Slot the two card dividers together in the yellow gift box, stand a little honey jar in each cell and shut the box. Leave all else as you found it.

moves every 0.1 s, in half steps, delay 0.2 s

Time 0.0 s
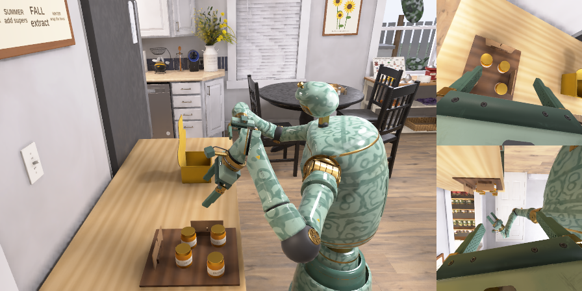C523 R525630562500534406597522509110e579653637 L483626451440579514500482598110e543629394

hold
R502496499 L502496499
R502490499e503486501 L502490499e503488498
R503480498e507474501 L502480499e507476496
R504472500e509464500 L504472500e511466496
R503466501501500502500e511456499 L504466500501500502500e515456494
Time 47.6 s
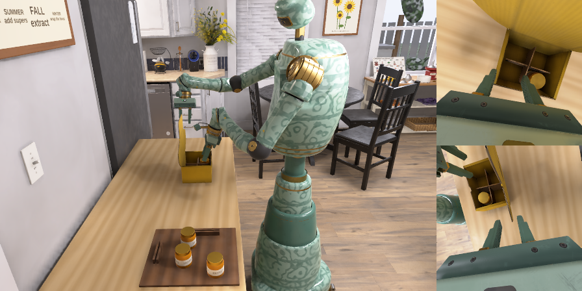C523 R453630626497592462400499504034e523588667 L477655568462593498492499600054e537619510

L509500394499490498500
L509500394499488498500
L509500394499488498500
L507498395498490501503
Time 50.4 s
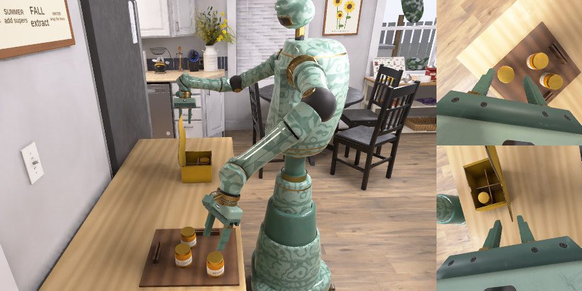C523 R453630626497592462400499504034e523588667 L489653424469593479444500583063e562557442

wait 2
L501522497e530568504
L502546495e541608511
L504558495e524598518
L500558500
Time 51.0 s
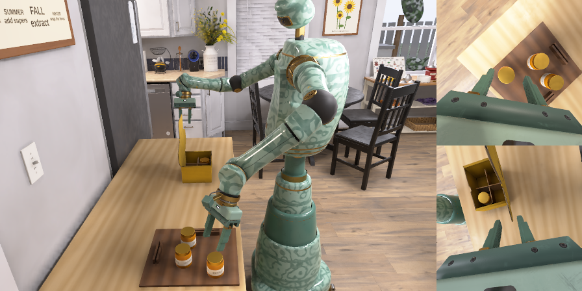C523 R453630626497592462400499504034e523588667 L489657424469593479444500583063e567569443

L499550503
L499534503
L501518502
hold
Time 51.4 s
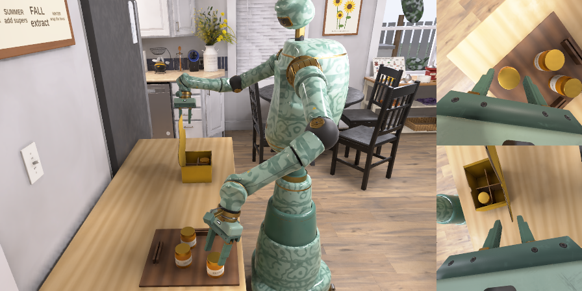C523 R453630626497592462400499504034e523588667 L489667423469593480444500583063e568580447

hold
hold
hold
L500498500500500500472
hold
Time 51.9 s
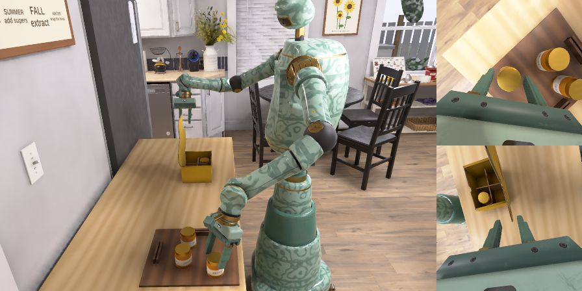C523 R453630626497592462400499504034e523588667 L489670423469593479444500583063e567582448

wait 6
L502498499
hold
hold
hold
L500498500
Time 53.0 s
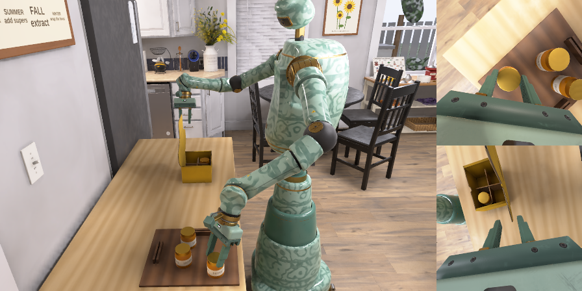C523 R453630626497592462400499504034e523588667 L489670423469593479444500583047e568582448

Le491488496
Le487478493
L500492500
L502474499e495462487
L502448499500502500500
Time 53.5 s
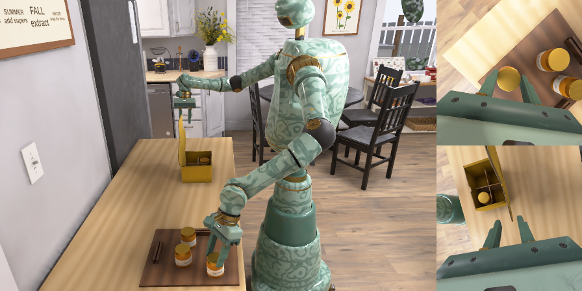C523 R453630626497592462400499504034e523588667 L489669423469593479444500583047e566579447

L503422501500506500500
L499410510500510500500
L496414537501514497500
L494430563501514497500
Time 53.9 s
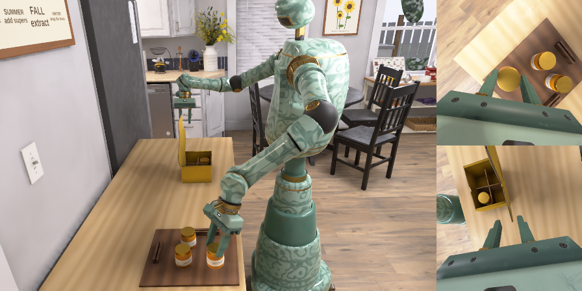C523 R453630626497592462400499504034e523588667 L489654423467592480448500585047e562558442

L495460588502512499500
L494486604502512499500
L493498610502512499500
L491500611503512501500
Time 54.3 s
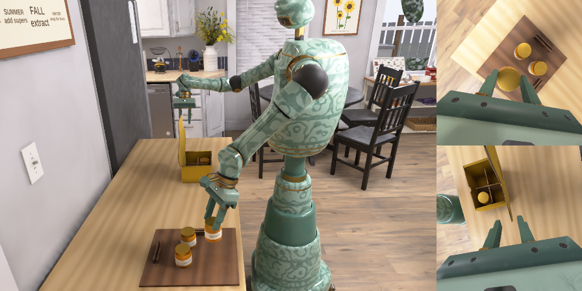C523 R453630626497592462400499504034e523588667 L487645441467593483456501590047e556543444

L489498607501510502500e547624494
L488496605499510503500e548654507
L488496608501512502500e520636523
L489498610500512500500e492610534
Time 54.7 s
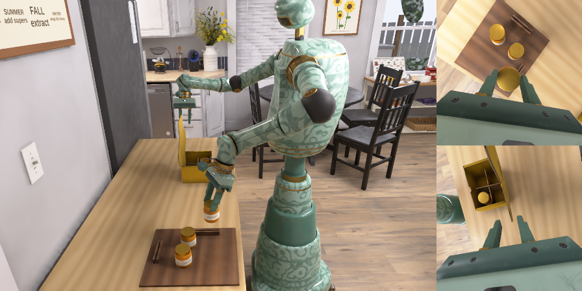C523 R453630626497592462400499504034e523588667 L485645465466593486463500593047e564566443

L489500610500510500500e478592538
L490500609501512502500e470582544
L492498608501512502500e466576549
L491498606500510500500e458570556
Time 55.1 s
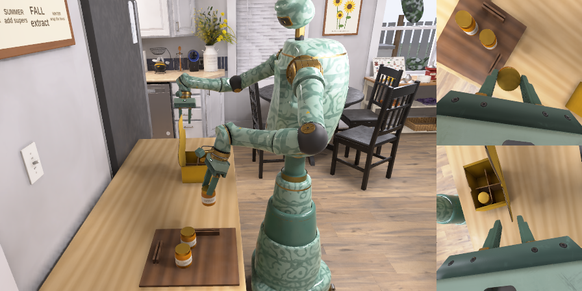C523 R453630626497592462400499504034e523588667 L483646489464593489472500596047e560588452

L490498609502510499500e455564562
L490498609503512501500e457558566
L492500608503512501500e457552570
L492500608500510500500e455548576
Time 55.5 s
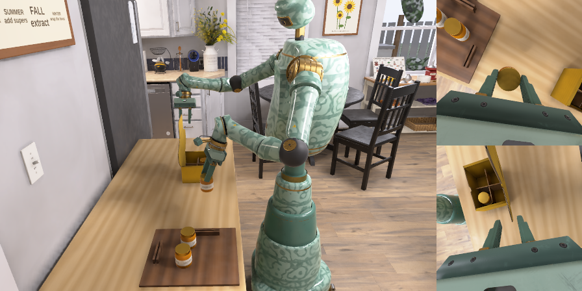C523 R453630626497592462400499504034e523588667 L480645513464593492480500598047e551602465

L492498608500510500500e456540580
L492498608503512501500e459534583
L492498608503512501500
L492498608500510500500
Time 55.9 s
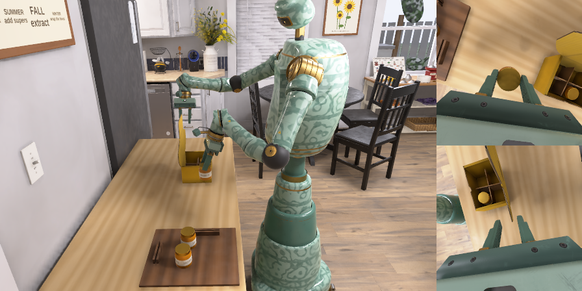C523 R453630626497592462400499504034e523588667 L478646537463593496488500599047e541612483

L492498608500512500500
L493498605501512502500
L494498602501510502500
L495498593503510501500e480500578
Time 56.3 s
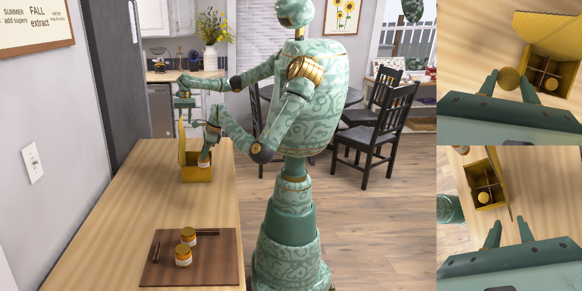C523 R453630626497592462400499504034e523588667 L476646557463593498495500600047e534615497

L496498571502508499500
L498498545
L499498519501502502500
L500498504
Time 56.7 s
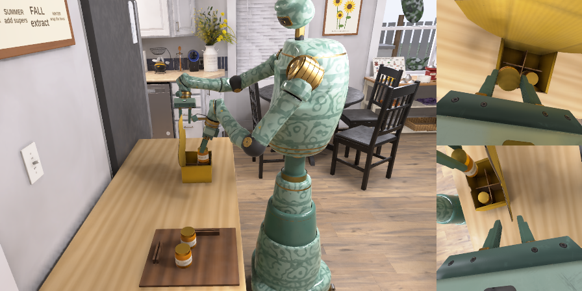C523 R453630626497592462400499504034e523588667 L475646576463593500502500600047e530615514

hold
hold
hold
L501520502500498500500
L502542503
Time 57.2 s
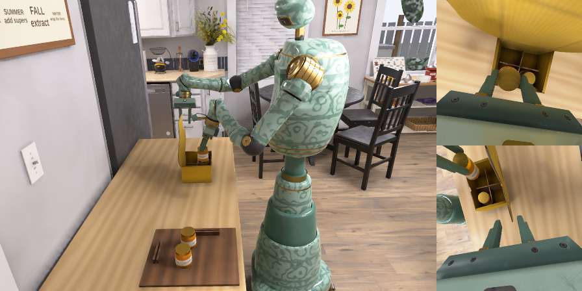C523 R453630626497592462400499504034e523588667 L474646577462593501502500600047e529614515

L503552501500498500500
L503552501
L502540508
L503528514
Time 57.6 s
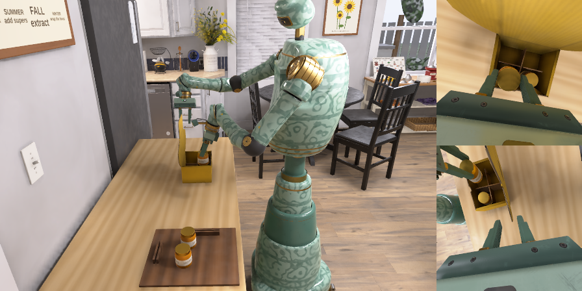C523 R453630626497592462400499504034e523588667 L474655577462593500501500600047e530615515

L503522514
L502522508
L501522497
L502524487
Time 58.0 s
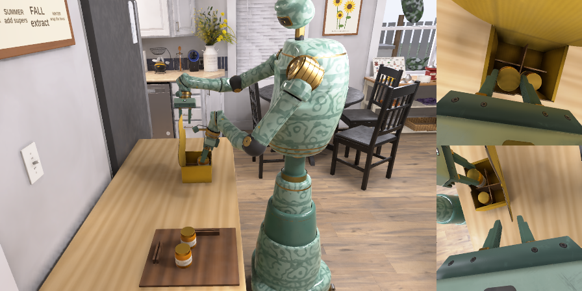C523 R453630626497592462400499504034e523588667 L474662580462593500501500600047e530616517

L501526486
L501524490
L502522495
L502520499
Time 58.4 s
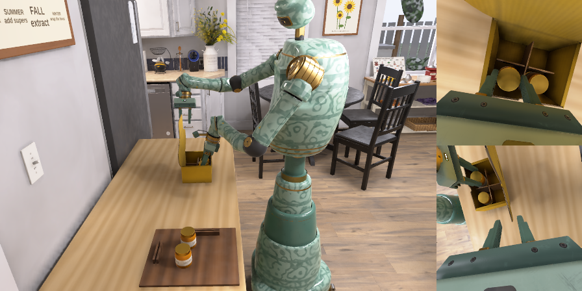C523 R453630626497592462400499504034e523588667 L474667578462593500501500600047e531616515

L502512499
L502502499
hold
hold
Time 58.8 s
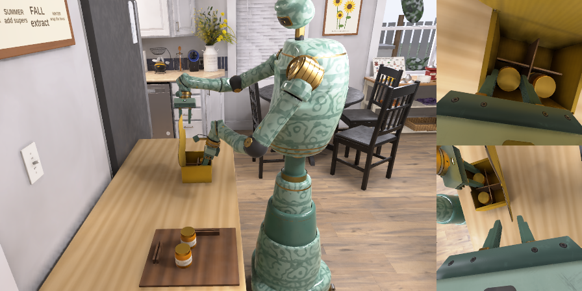C523 R453630626497592462400499504034e523588667 L474672577462593500501500600047e532616515

L500498500500500500510
L500498500500500500504
hold
hold
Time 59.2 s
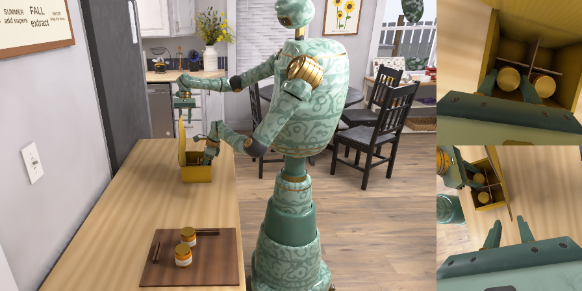C523 R453630626497592462400499504034e523588667 L474671577462593500501500600051e531616515

L500498500
L500484500
L502466499
L502454499
L501446493
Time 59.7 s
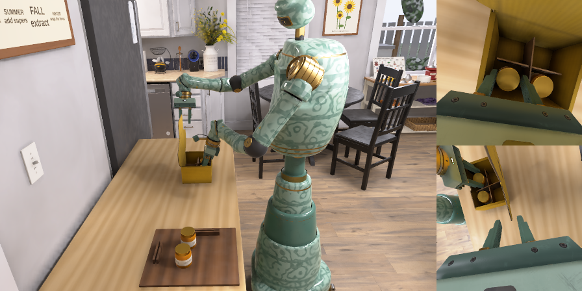C523 R453630626497592462400499504034e523588667 L474669577462593500501500600051e531616514

L500448463500496500500
L497458430498490501503
L498476407498486501500
L498490395498486501500
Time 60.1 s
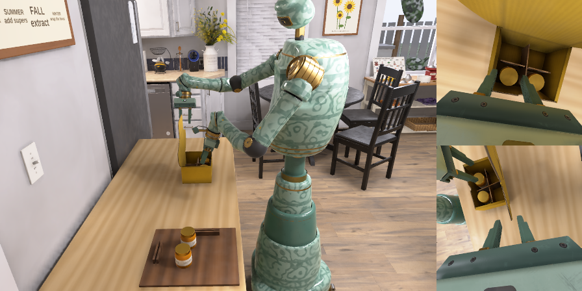C523 R453630626497592462400499504034e523588667 L474658572462593500499500600051e532615508

L498498391498486501500
L497498394499486503500e530490423
L497498394499486503500
L499498393498486501503
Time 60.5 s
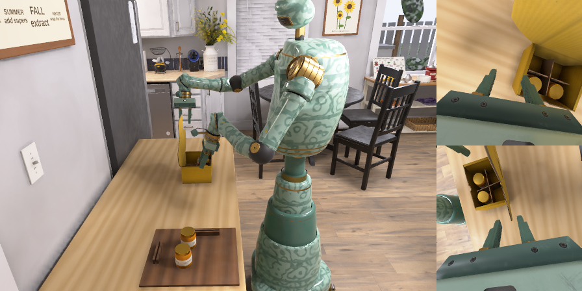C523 R453630626497592462400499504034e523588667 L474656549461592495488500599054e537613491

L499498393498486501500
L497496394498486501500
L497496394499486503500
L498496395499486503500
